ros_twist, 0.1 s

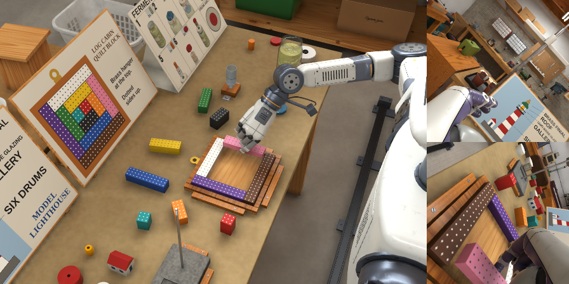R 470 -294 53, 44 1 -90, 1 100 1, 13, tips 15 27 124, 16 66 125, 7 45 63, -10 42 56, -22 42 51. L 454 421 257, 65 -76 -6, -76 -65 -3, 96, tips 15 12 123, 21 -106 124, 4 -106 125, -13 -107 122, -28 -104 102. Base. Camera 197 569 1043, 27 -62 -74, -92 -39 0

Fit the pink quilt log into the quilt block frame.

right_twist: {linear: {x: -0.001, y: -0.001, z: -0.023}, angular: {x: 0.00, y: 0.00, z: 0.00}}
right_gripper: {position: 0.000}
right_thumb: {thumb_x: 0.000, thumb_y: 0.000, thumb_z: 0.000}
right_index: {index_x: 0.000, index_y: 0.000, index_z: 0.000}
right_middle: {middle_x: 0.000, middle_y: 0.000, middle_z: 0.000}
right_ring: {ring_x: 0.000, ring_y: 0.000, ring_z: 0.000}
right_little: {little_x: 0.000, little_y: 0.000, little_z: 0.000}
left_twist: {linear: {x: 0.000, y: 0.000, z: 0.000}, angular: {x: 0.00, y: 0.00, z: 0.00}}
left_gripper: {position: 0.096}
left_thumb: {thumb_x: 0.000, thumb_y: 0.000, thumb_z: 0.000}
left_index: {index_x: 0.000, index_y: 0.000, index_z: 0.000}
left_middle: {middle_x: 0.000, middle_y: 0.000, middle_z: 0.000}
left_ring: {ring_x: 0.000, ring_y: 0.000, ring_z: 0.000}
left_little: {little_x: 0.000, little_y: 0.000, little_z: 0.000}
cmd_vel: {linear: {x: 0.000, y: 0.000}, angular: {z: 0.00}}
